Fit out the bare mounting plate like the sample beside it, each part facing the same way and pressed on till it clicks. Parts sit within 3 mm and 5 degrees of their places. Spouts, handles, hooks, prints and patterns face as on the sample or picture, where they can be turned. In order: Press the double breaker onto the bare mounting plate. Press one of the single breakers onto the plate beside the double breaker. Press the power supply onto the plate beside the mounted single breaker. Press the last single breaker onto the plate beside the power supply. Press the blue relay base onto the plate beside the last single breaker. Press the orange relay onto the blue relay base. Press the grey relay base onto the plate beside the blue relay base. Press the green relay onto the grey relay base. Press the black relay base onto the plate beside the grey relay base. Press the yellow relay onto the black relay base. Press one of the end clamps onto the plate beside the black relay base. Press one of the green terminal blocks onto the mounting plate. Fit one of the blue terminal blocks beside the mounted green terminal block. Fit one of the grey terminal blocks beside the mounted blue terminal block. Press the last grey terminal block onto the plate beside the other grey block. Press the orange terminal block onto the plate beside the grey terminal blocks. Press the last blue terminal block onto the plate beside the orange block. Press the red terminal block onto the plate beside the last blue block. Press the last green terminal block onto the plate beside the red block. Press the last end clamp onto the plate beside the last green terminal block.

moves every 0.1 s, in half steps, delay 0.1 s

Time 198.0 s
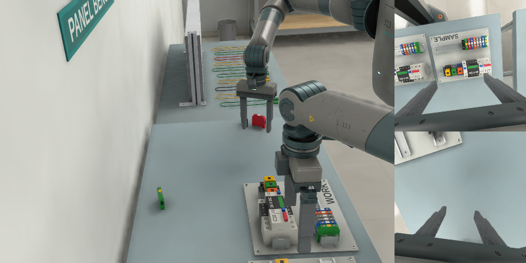C528 R543685603500600500410500545076e584585669 L542648424500600500500500400128e592572356

R525514672500520500500
R531514671500522500500
R537514663502520499500e615472520 Le496498501
R536514648503518501500
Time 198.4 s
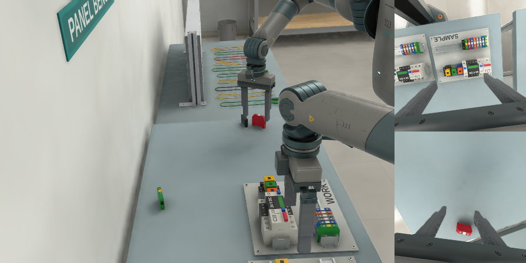C528 R547688630501600499416501555076e606578675 L542648424500600500500500400128e592572356

R531512610503514501500
R523510572
R513506536
R507504515
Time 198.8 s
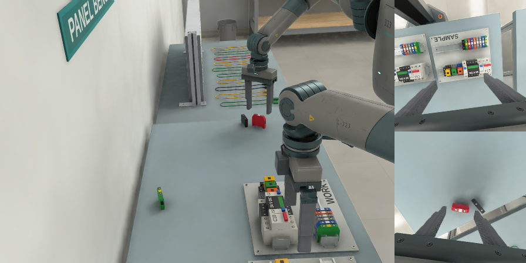C528 R551690645500600500420500560076e616576676 L542648424500600500500500400128e592572356

hold
hold
hold
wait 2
R503496495
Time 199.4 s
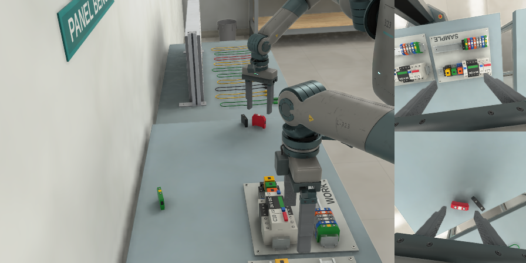C528 R551690646500600500420500560076e616576676 L542648424500600500500500400128e592572356

hold
hold
hold
hold
R503504497498502501488
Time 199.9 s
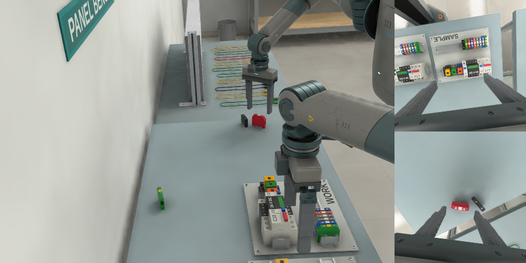C528 R551690645500600500420500560076e616576676 L542649424500600500500500400128e592572356

R504510499
R504520499
R504530499500502500500
R504544499
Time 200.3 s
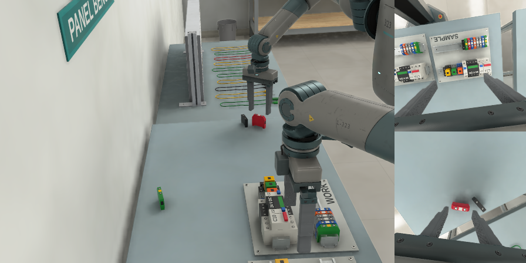C528 R552692645500600499420500560064e614577676 L542648424500600500500500400128e592572356

R504554499
R502554499
R502546499
R502530499
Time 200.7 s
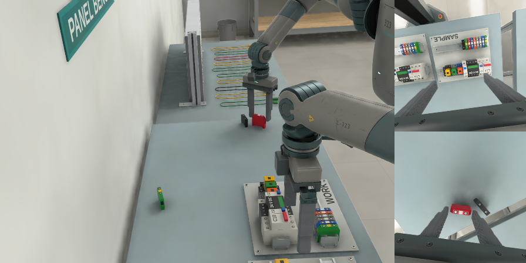C528 R552701645500600500421501561064e609578675 L542649424500600500500500400128e592572356

hold
hold
hold
hold
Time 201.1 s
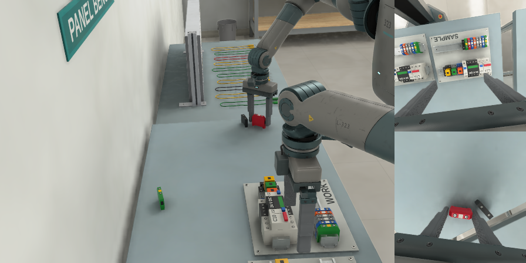C528 R552704645500600500421500561064e607579675 L542649424500600500500500400128e592572356

R502498499500500500460
R502498499500500500460
R502498499500500500460
R502498499501500502490
R502480499501500502490
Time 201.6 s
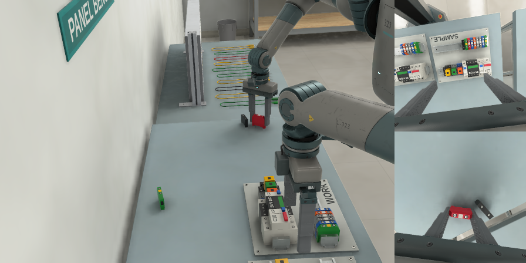C528 R552704645500600500421500561054e607579675 L542649424500600500500500400128e592572356

R501448497500500500490
R495420485500498500500
R486406462500496500500
R471414429500490500500
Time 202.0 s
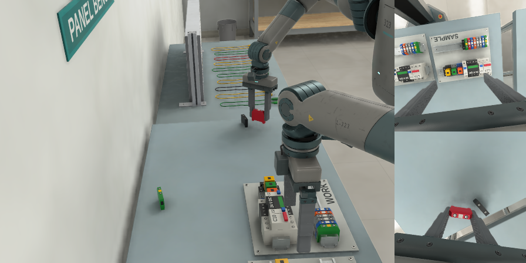C528 R551694644500600500420500560054e612577676 L542648424500600500500500400128e592572356

R457432390500486500500
R447450359500482500500
R446462341500480500500
R454470334500480500500
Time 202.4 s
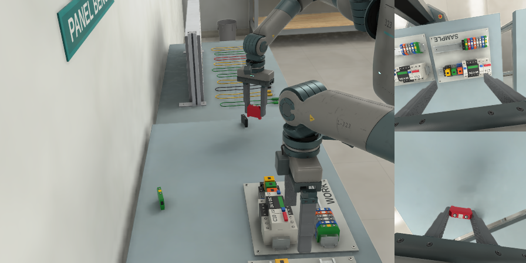C528 R543685624500600500415500553054e601580674 L542649424500600500500500400128e592572356

R464474333500478500500e354534456
R476476331500478500500e351530446
R485476333500478500500e347526433
R495476332500480500500e348526422
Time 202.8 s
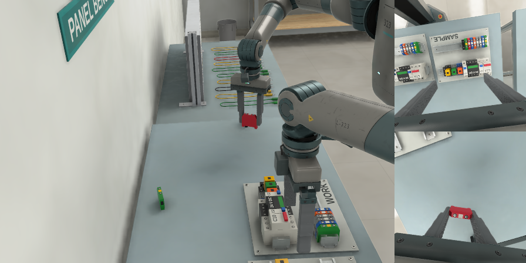C528 R537681597500600500409500543054e578585667 L542649424500600500500500400128e592572356

R506478332500480500500e350530411
R516480331498478501500e352528396
R527480332498478501500
R537480333498478501500
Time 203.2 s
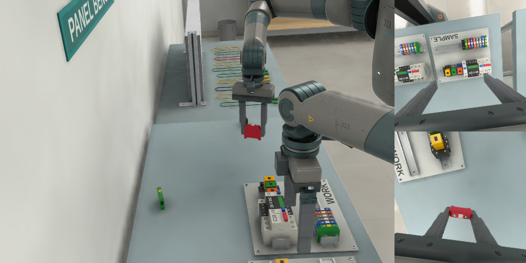C528 R538678571500600500405499532054e554589651 L542649424500600500500500400128e592572356

R546480332500480500500
R556482333499480498500e371532329
R567482334499478498500e380530313
R578486335500478500500e393532301
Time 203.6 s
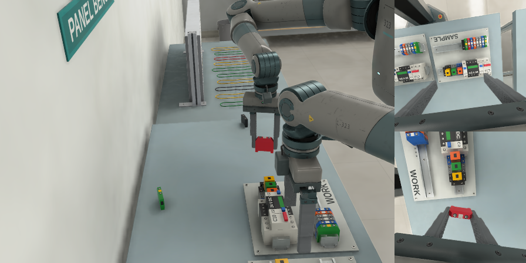C528 R546675544500600501402500521054e532595626 L542649424500600500500500400128e592572356

R588490334498478501500e411538285
R599498335498478501500e432546272
R610510335497478499500e455552265
R609528348499480498500
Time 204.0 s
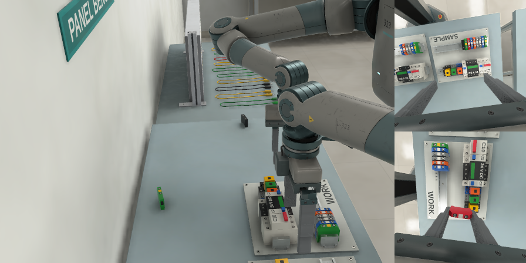C528 R560675517500600501400499508054e519602590 L542649424500600500500500400128e592571356

R601552369497484499500
R577570404498488501500
R550582444
R524586478
